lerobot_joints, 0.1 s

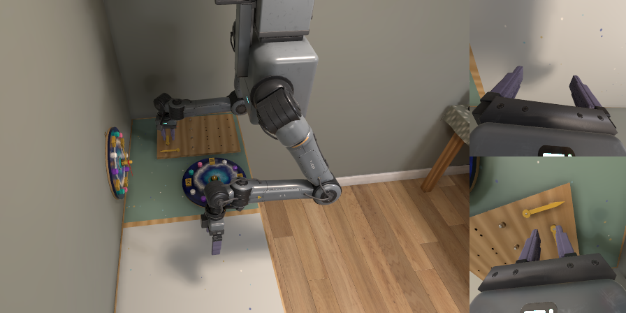R joints -3 3 0 97 40 -95 57, 396 -311 81, -1 1 -100, 99 -11 -1, 33. L joints -37 10 6 135 11 -94 -6, 246 348 171, 9 18 -98, -8 98 18, 94. Torso joints 774. Base. Camera 296 986 1233, -13 -69 -71, -99 15 3
{"right_j1.pos": -3.0, "right_j2.pos": 3.1, "right_j3.pos": -0.2, "right_j4.pos": 96.6, "right_j5.pos": 40.4, "right_j6.pos": -95.4, "right_j7.pos": 56.6, "right_grip.pos": 35, "left_j1.pos": -36.7, "left_j2.pos": 10.0, "left_j3.pos": 5.8, "left_j4.pos": 134.8, "left_j5.pos": 11.3, "left_j6.pos": -93.5, "left_j7.pos": -5.6, "left_grip.pos": 100, "t1.pos": 773.7, "forward.pos": 0.0, "left.pos": 0.0, "turn_left.pos": 0.0}

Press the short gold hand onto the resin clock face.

{"right_j1.pos": -0.7, "right_j2.pos": 1.0, "right_j3.pos": 3.8, "right_j4.pos": 91.9, "right_j5.pos": 37.6, "right_j6.pos": -91.9, "right_j7.pos": 52.0, "right_grip.pos": 34, "left_j1.pos": -36.7, "left_j2.pos": 9.9, "left_j3.pos": 5.8, "left_j4.pos": 134.8, "left_j5.pos": 11.3, "left_j6.pos": -93.6, "left_j7.pos": -5.7, "left_grip.pos": 100, "t1.pos": 773.7, "forward.pos": 0.0, "left.pos": 0.0, "turn_left.pos": 0.0}
